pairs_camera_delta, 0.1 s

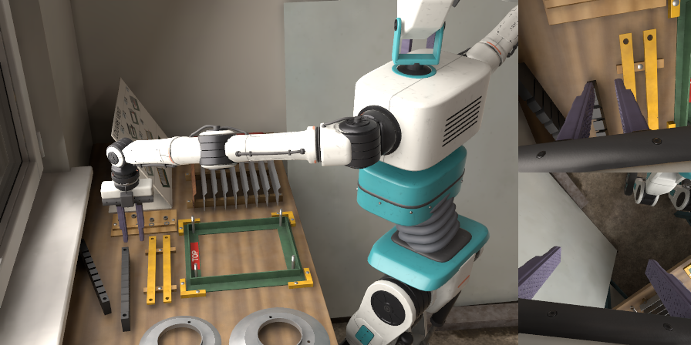R 464 -327 1924, 1 85 52, -68 39 -63, 128. L -338 171 1767, 1 85 52, 99 -7 10, 31. Base. Camera 1135, -1 -85 -52

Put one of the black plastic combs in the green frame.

R: position x=+0 y=+0 z=+0 | L: position x=-4 y=+10 z=-17 rotation rx=+0.2 ry=-0.8 rz=-0.3 | base forward=+0 left=+0 turn_left=+0.0
